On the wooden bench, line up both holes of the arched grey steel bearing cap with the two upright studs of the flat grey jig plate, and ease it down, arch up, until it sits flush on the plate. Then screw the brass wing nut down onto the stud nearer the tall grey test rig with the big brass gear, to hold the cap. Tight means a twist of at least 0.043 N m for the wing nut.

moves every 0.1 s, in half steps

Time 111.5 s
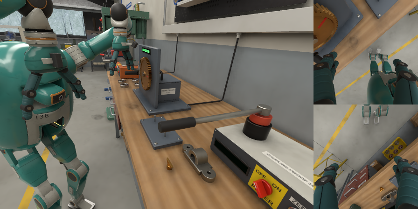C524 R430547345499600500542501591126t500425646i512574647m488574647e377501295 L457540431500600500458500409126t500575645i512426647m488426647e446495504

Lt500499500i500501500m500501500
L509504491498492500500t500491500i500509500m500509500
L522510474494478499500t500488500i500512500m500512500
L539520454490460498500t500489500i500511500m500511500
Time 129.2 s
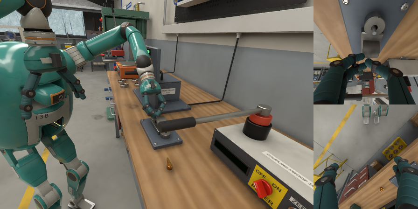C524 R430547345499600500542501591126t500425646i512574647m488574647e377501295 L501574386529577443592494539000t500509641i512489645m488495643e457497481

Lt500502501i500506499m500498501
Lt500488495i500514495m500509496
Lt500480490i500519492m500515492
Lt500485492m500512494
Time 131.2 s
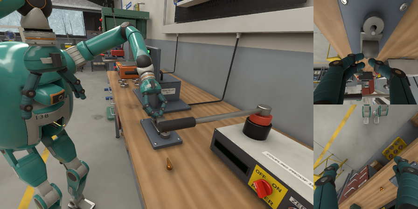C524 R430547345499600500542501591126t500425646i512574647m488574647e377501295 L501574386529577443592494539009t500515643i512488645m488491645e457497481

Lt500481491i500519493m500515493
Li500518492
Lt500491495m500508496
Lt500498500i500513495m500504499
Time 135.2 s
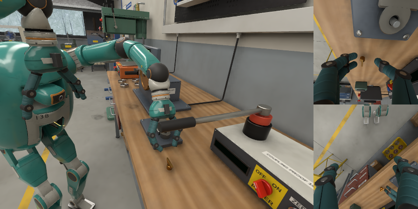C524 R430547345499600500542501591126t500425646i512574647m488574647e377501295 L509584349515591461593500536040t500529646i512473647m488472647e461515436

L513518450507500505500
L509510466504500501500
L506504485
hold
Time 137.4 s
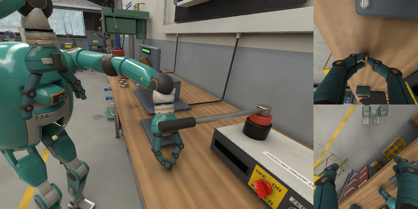C524 R430547345499600500542501591126t500425646i512574647m488574647e377501295 L510589338513592463594500535005t500513646i512491648m488491647e451532414

Lt500498499i500502499m500502499
Lt500490495i500509496m500508496
Lt500481490i500515492m500514493
Lt500476486i500520489m500518490
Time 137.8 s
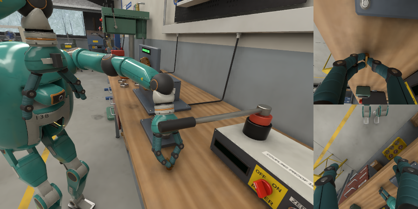C524 R430547345499600500542501591126t500425646i512574647m488574647e377501295 L510589338513592463594500535001t500510645i512492647m488493646e451532414

hold
Lt500477487i500521489m500518491
hold
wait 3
L502502500
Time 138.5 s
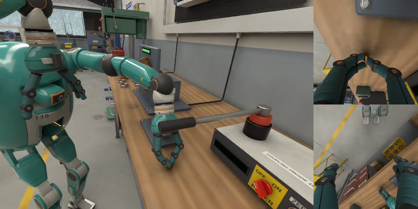C524 R430547345499600500542501591126t500425646i512574647m488574647e377501295 L510590338513592463594500535000t500510644i512492647m488493646e451532414

hold
hold
hold
L499486504
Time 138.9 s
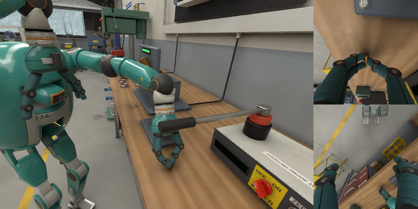C524 R430547345499600500542501591126t500425646i512574647m488574647e378501295 L510590339513592463594500535000t500510644i512492647m488493646e451531414

L496470511
L496460525500492500500
L490464538500486500500
L489464546502484502500
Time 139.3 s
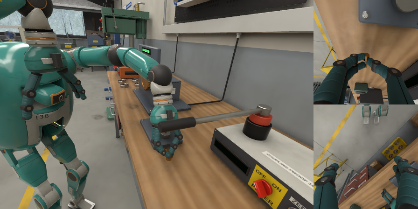C524 R430547345499600500542501591126t500425646i512574647m488574647e377501295 L509583343516592464592500540000t500510644i512492647m488493646e457520425

L485466561502476502500
L482468582503466504500
L479468598503460504500e498406581
Re498500500 L475470603503458504500e485412577
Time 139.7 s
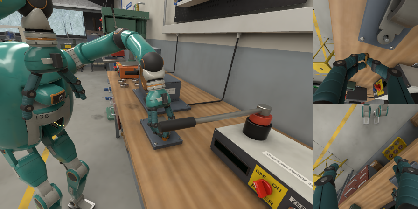C524 R430547345499600500542501591126t500425646i512574647m488574647e377501295 L506576360522593470580500560000t500510644i512492647m488493646e459503442

L475472603502458502500e481422576
L476476605502456502500
L479472604500456498500e477442576
L478488607500456500500e489472585
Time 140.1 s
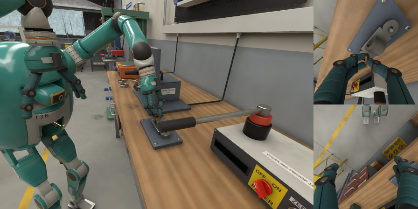C524 R430547345499600500542501591126t500425646i512574647m488574647e377500295 L501570383531593478557500582000t500510644i512492647m488493646e454487459

L484496593500462498500e494488578
L489514573500470498500e503508560
L494522543500482498500e507514535
L497524519e508514513
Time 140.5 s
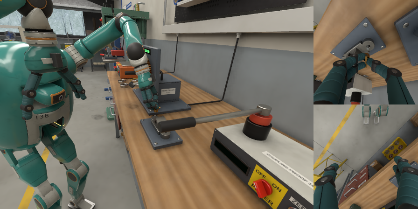C524 R430547345499600500542501591126t500425646i512574647m488574647e377500295 L498572399536592485537501593000t500510644i512492647m488493646e453487472

L498518502502498502500
hold
hold
L500500500
